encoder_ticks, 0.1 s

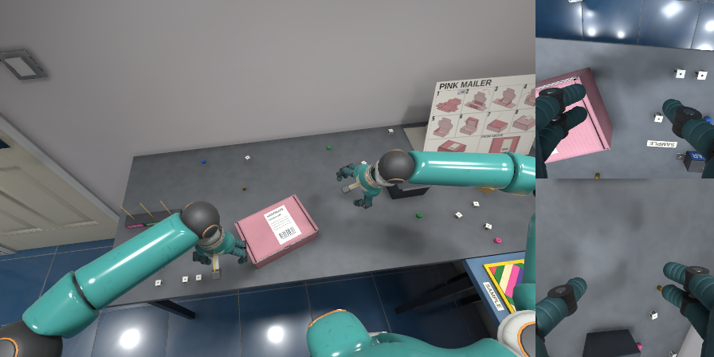R joints 77 77 -65 120 73 -73 58, 482 -249 161, 37 4 -93, 92 9 37, 69, tips 0 -44 146, 12 43 147, -12 42 147. L joints 97 64 -82 113 98 -80 -34, 418 167 166, -1 0 -100, 22 97 0, 69, tips 0 44 145, 12 -43 146, -12 -43 146. Torso joints 478. Base. Camera 166 102 848, 54 -16 -83, -35 -93 -5
2922,2922,1303,3410,2876,1219,2712,69,0,-44,146,12,43,147,-12,42,147,3153,2774,1109,3333,3158,1132,1662,69,0,44,145,12,-43,146,-12,-43,146,478,0,0,2048

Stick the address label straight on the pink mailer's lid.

done
